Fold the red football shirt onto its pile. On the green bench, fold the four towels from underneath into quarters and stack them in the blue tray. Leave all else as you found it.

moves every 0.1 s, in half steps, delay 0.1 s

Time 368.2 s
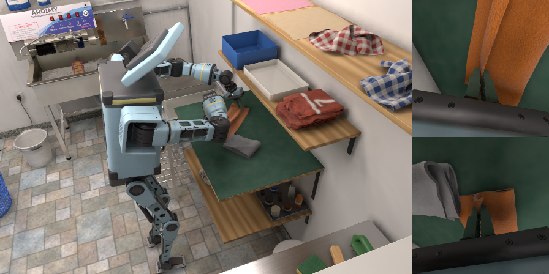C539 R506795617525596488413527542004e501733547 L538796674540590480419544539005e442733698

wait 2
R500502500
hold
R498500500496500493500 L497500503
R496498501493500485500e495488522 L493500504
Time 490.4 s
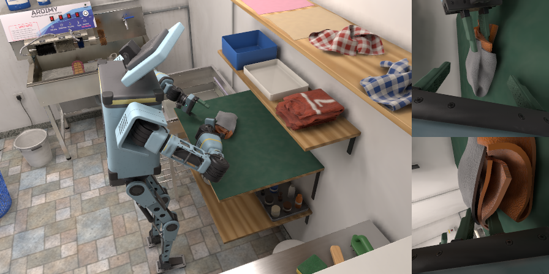C539 R497789631528537589489593464020e496754508 L484782645581544461460590518108e386736717

R500498500500500500497
hold
R500500500500500500497
hold
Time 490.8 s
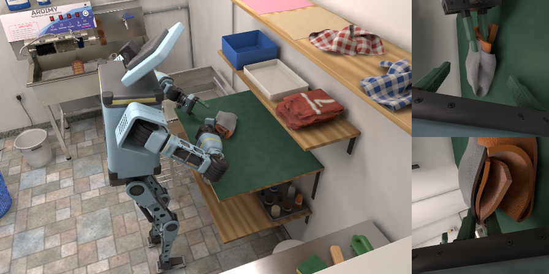C539 R497788631528537589489593464016e496754508 L484782645581544461460590518108e386736717

R500500500500500500497
hold
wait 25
R502498500498494490500
R503494497494488483500
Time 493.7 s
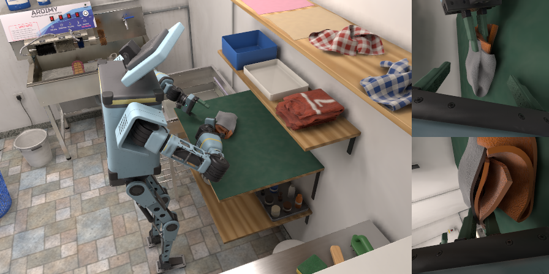C539 R497788631528537589489593464015e496754508 L484782645581544461460590518108e386736717

R509494494494484481500
R510496492496480480500
R512498491496478484500
R514498491497476488500
